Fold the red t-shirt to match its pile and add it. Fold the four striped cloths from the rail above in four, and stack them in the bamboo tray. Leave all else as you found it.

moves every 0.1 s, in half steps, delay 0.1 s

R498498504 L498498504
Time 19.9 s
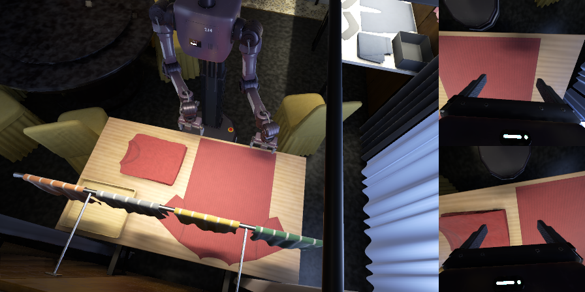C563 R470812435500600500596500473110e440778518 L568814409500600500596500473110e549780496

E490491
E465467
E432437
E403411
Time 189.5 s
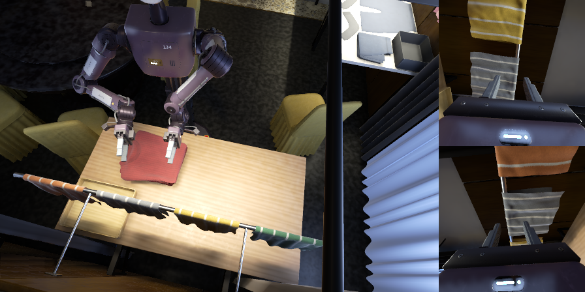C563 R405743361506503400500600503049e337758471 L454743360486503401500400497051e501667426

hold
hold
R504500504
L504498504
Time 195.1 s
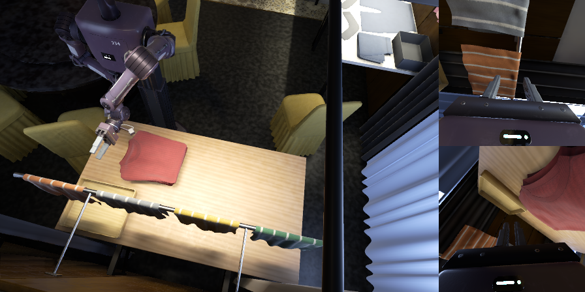C563 R368809429498557418581549532012e311773532 L378743364468503405499400497051e435667420

R534540546512502469500e478486513
R536540545512502469500
R536538545510500469500
R537540547512500469495
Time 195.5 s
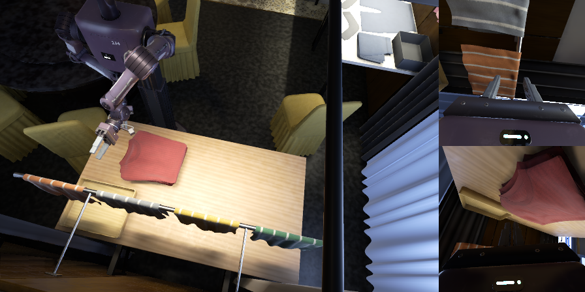C563 R376818439512563423591525534005e307770535 L378743363468503405499400497051e435667420

R537540547511500467500
R536538545510502471500
R534544546508504482500
R534552544505504495500
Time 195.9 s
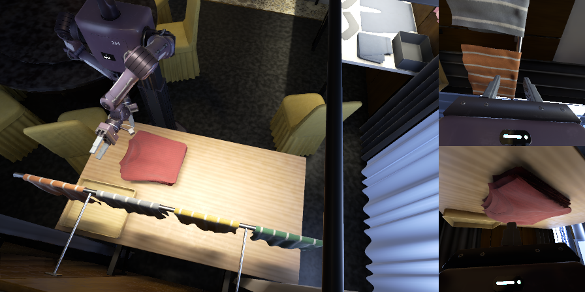C563 R384828449525565428594501533000e304767539 L378743364468504405499400497051e435667420

R534554544502504502500
R534554544502506502500
R532554544502506502500
R530550543502506502500
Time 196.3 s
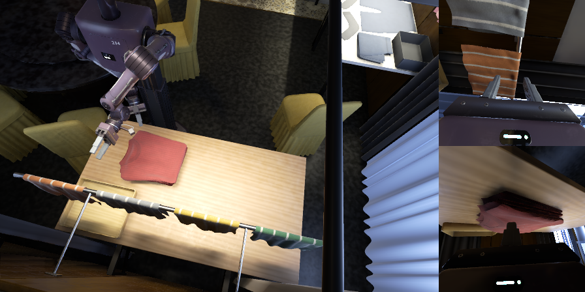C563 R391840459522566428596500530000e313769542 L378743364468504405499400496051e435667420

R518530527
hold
hold
hold
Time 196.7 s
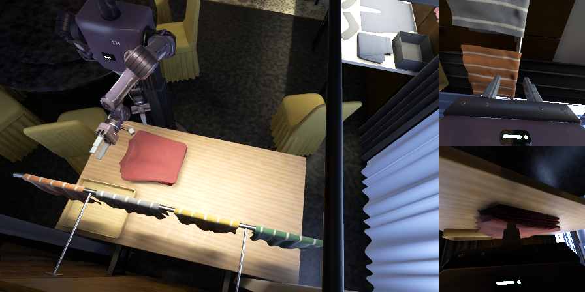C563 R395846463520567428596500528000e319770543 L378743364468503405499400497051e435667420

hold
hold
R500500502
hold
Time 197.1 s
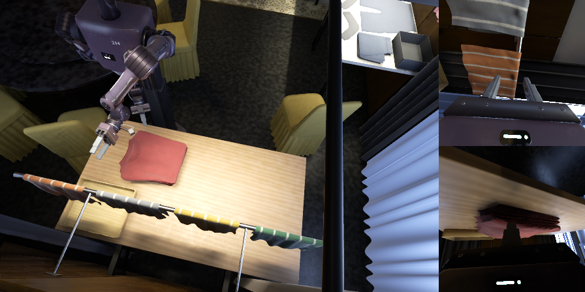C563 R394846463520567429596500528000e319770543 L378743363468503405499400497051e435667420

R498500500
hold
hold
hold
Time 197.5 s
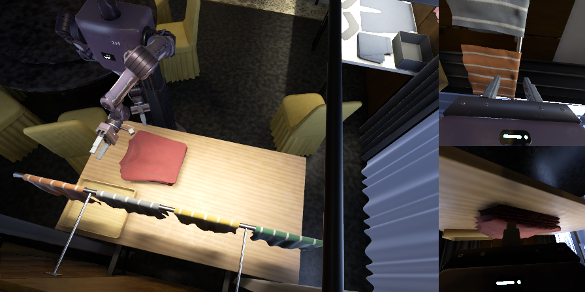C563 R394846463520567429596500528000e318770543 L378743363468504405499400496051e435667420

L497500505
L490504508502502502500
L478510513505502505500
L465514518506504507500
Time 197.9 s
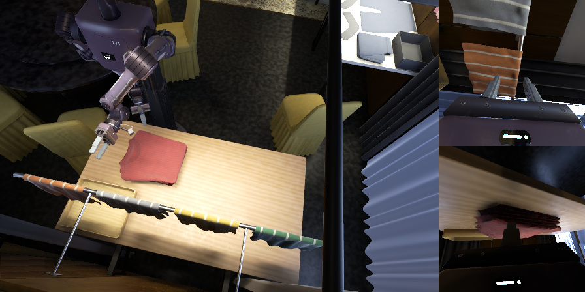C563 R394846463520567429596500528000e318770543 L376744364468504406500400495051e435667420

L456518522508504509500
L445522528510504510500
L440524533513504512500e498544482
L432522537516506515500e496546480
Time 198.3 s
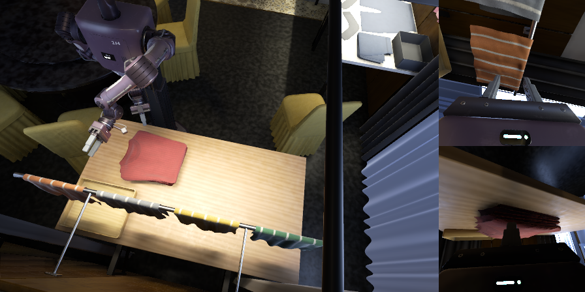C563 R394846463520567429596500528000e318770543 L365749369465509407507401488051e434675417

L429520540516504519500e490552484
L427518540519502521500e491558488
L426514538521502520500e495560485
L431508533523498522500e496568489
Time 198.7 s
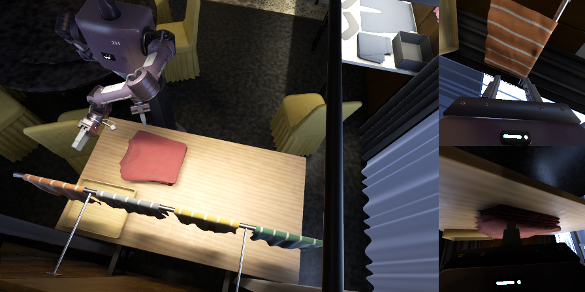C563 R394846463520567429596500528000e318770543 L349754377461516409521406474051e434688412

L438504527526496525500e500572492
L447504520526492525500e499578496
L457502507528488525500e500582502
L467502497530486524500e504582507
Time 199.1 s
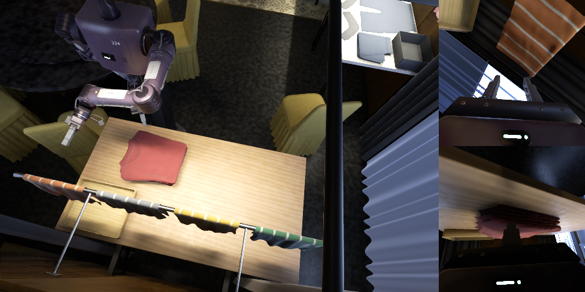C563 R394846463520567429596500528000e318770543 L335755382462527412539418458051e434706411

L483508485532484524500e511582512
L497516474533480522500e508584519
L509526465533478522500e510582527
L520538461535476519500e511584530
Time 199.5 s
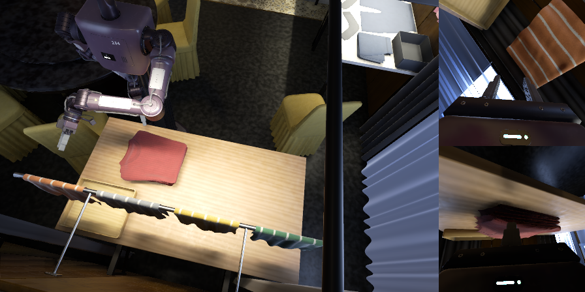C563 R394846463520567429596500528000e318770543 L332758377469544416559439447051e435726414

L532550458536474517500e508582537
L542562458536474517500e507578543
L551576462538474514500e508572547
L561590469537474512500e507568552
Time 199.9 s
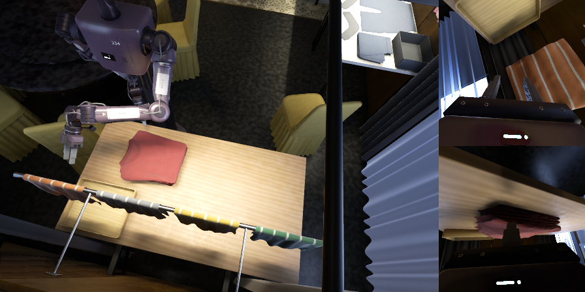C563 R394846463520567429596500528000e318770543 L340771367478564426576464446051e437745422

L569598477537474510500e507562554
L577606486537474509500e507558554
L579610495534474507500e507550554
L579612506532476505500e509544553
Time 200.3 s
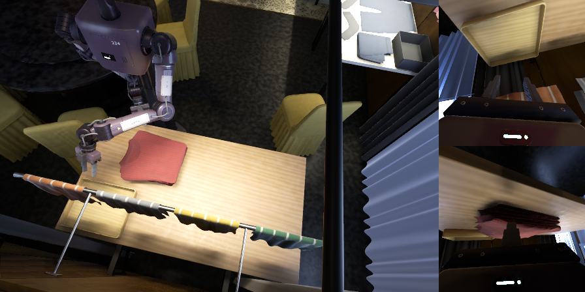C563 R394846463520567429596500528000e318770543 L355794362486582444588485456051e438760435

L579608516529478504500e509536551
L577600524527480500500e508530547
L570592530525482501500e505526542
L562580530521484502500e504522536
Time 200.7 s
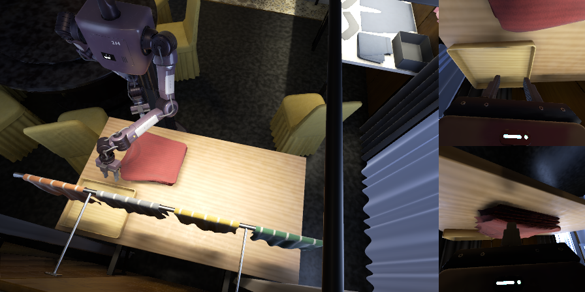C563 R394846463520567429596500528000e318770543 L373818365492592463595496469051e440769447

L553568529518486500500e504516530
L543552528514490499500e503510522
L529536522510492498500e501508516
L517520513506494499500
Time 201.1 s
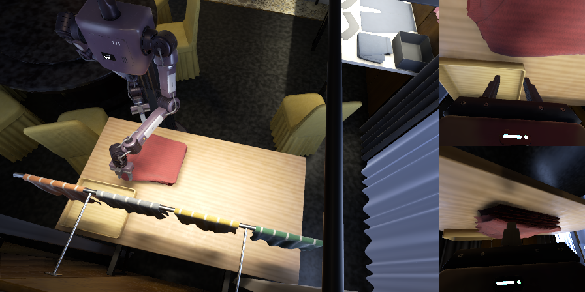C563 R394846463520567429596500528000e318770543 L384832371494597475598500478051e442773454

L508508507
hold
hold
hold
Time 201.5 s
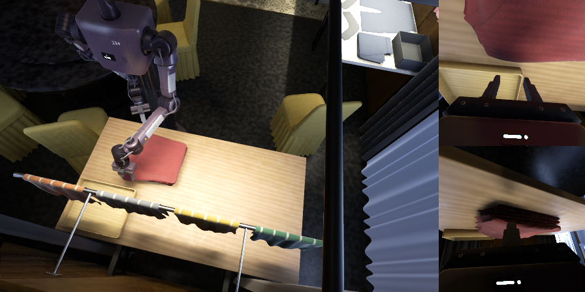C563 R394846463520567429596500528000e318770543 L385835372495597476598500480051e442774455

hold
hold
L498498500
hold
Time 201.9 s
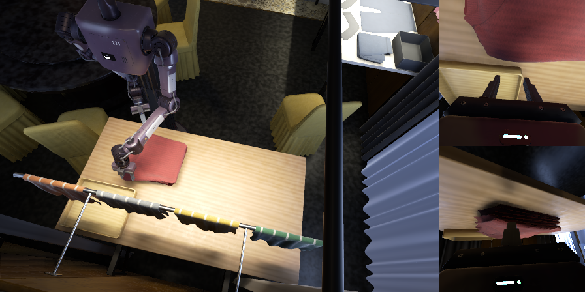C563 R394846463520567429596500528000e318770543 L385834372495597476598500480051e442774455

hold
R498504500 L502512498500500500503
R496508501 L501526494500500500507
R496508499 L500532492
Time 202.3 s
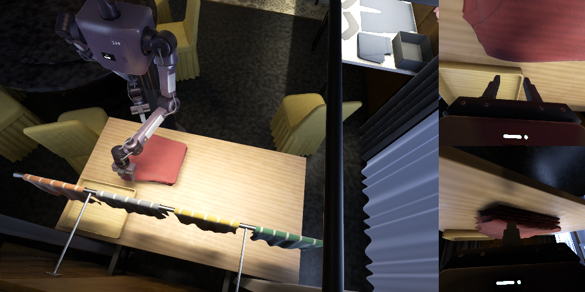C563 R394846463520567429596500528000e318770543 L385836371495597476598500480051e442773455

R494508499 L502532491500502500512
R494508499500500498500 L503532493
R496510499 L501532494
R496510499 L499530496
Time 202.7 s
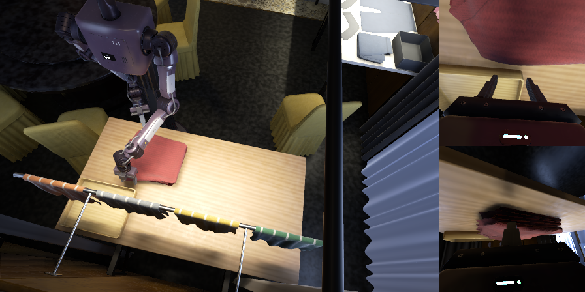C563 R393848462521567428596500528000e318770542 L385844369495597477598500479063e441772452

R497508497 L500528502
R497508497 L501530504
R497508497 L500530502
R497510497 L500528500
